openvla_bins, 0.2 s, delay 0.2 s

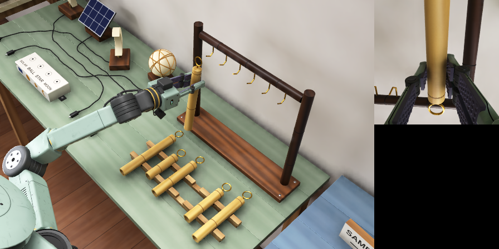R 25 -129 1330, 78 -35 52, -62 -58 54, 26. Camera 1141, 0 -68 -73

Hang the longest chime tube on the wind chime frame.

141 121 137 137 136 119 43
